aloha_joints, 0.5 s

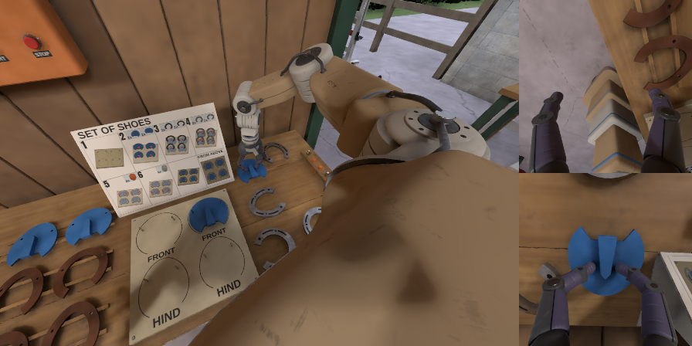R joints 89 47 -120 72 -59 8 56, 417 -446 22, 0 0 -100, 48 88 0, 30, tips 0 -23 146, 0 23 147. L joints 105 47 -123 124 -66 -4 -67, 308 309 98, 0 0 -100, 64 -77 0, 126, tips 0 75 146, 0 -74 147. Torso joints 534. Base. Head -51 50. Camera 68 -61 599, 40 -51 -76, -78 -62 0
[1.840, 0.826, -2.144, 2.172, -1.158, -0.070, -1.163, 1.00, 0.000, 0.075, 0.146, 0.000, -0.074, 0.147, 1.551, 0.825, -2.098, 1.254, -1.034, 0.143, 0.970, 0.24, 0.000, -0.023, 0.146, 0.000, 0.023, 0.147, 0.534, 0.000, 0.000, 0.000, -0.897, 0.867]

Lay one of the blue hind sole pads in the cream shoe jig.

[1.839, 0.826, -2.144, 2.172, -1.158, -0.070, -1.163, 1.00, 0.000, 0.075, 0.146, 0.000, -0.074, 0.147, 1.549, 0.826, -2.097, 1.256, -1.031, 0.140, 0.971, 0.15, 0.000, -0.019, 0.146, 0.000, 0.016, 0.147, 0.534, 0.000, 0.000, 0.000, -0.897, 0.867]
